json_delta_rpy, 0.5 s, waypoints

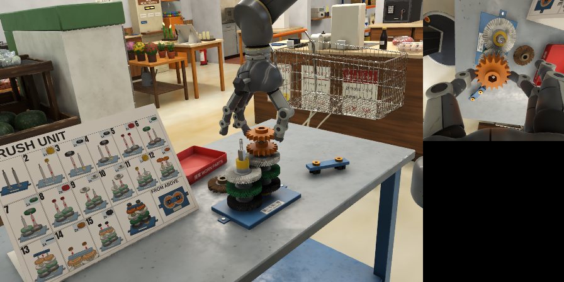R 495 255 994, 0 0 -100, 93 38 0, 69, tips 0 -50 176, 30 94 176, 0 43 178, -30 95 176. Base. Camera -225 771 1306, 83 -43 -35, -49 -87 -9

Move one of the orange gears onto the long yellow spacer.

{"arm": {"position": {"x": -11.3, "y": 52.8, "z": 32.2}, "rotation": {"roll": 0.1, "pitch": 0.3, "yaw": -7.7}, "grip": 0.35, "thumb": {"thumb_x": 0.0, "thumb_y": 14.4, "thumb_z": -1.9}, "index": {"index_x": 0.0, "index_y": -0.1, "index_z": 0.0}, "middle": {"middle_x": 0.0, "middle_y": -24.6, "middle_z": -5.0}, "ring": {"ring_x": 0.0, "ring_y": -0.4, "ring_z": 0.2}}, "base": {"forward": 0.2, "left": 0.0, "turn_left": 0.0}}
